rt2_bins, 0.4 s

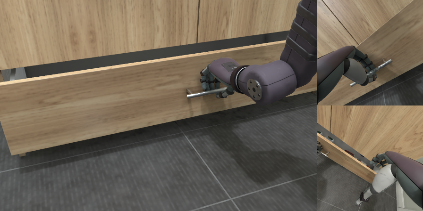R 664 -188 345, 0 0 -100, 100 0 0, 114, tips 15 -24 137, 21 109 141, 4 109 141, -13 110 136, -28 111 118. L 770 118 74, 56 0 -83, -83 0 -56, 7, tips 15 -29 140, 21 -52 141, 4 -51 141, -13 -52 137, -27 -52 121. Camera 108 532 476, 81 -29 -51, -34 -94 -1

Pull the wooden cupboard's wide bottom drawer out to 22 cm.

0 128 128 128 128 128 128 0 128 128 128 128 128 128 128 128 128 128 128 128 128 128 128 123 128 128 128 128 128 255 130 110 123 127 135 125 128 132 127 128 130 127 128 129 128
